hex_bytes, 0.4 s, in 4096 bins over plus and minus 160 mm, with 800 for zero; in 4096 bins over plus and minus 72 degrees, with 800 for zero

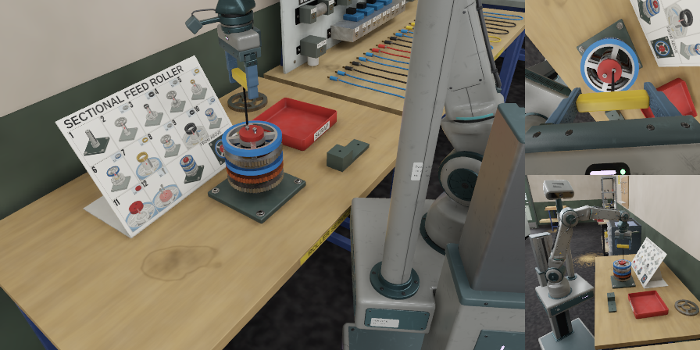R -70 389 863, 0 100 0, -45 0 89, 89. Base. Camera 682, -4 59 80, 100 7 0

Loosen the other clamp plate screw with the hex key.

80E8138037FE7F9D5647C800800800
